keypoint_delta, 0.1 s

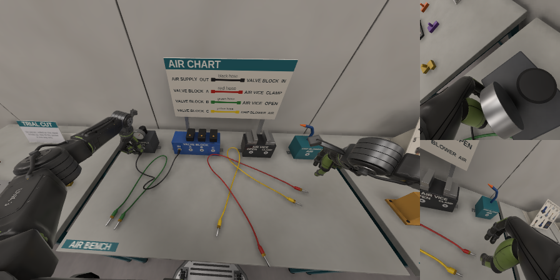R 390 426 286, 0 100 1, 54 -1 84, 28, tips 15 25 124, 24 68 126, 6 68 125, -10 40 66, -22 39 60. L -383 577 502, 43 90 -1, 90 -43 -4, 7, tips 10 -35 124, 22 -57 126, 6 -57 125, -10 -43 56, -22 -42 50. Base. Camera 628, 0 70 71, 100 0 0

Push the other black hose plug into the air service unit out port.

R500501501498499496503499503t500500500i500500500m500500500r500500500l500500500 L503499505494503501506497501t506474489i499516494m500510495r500501501l501501501
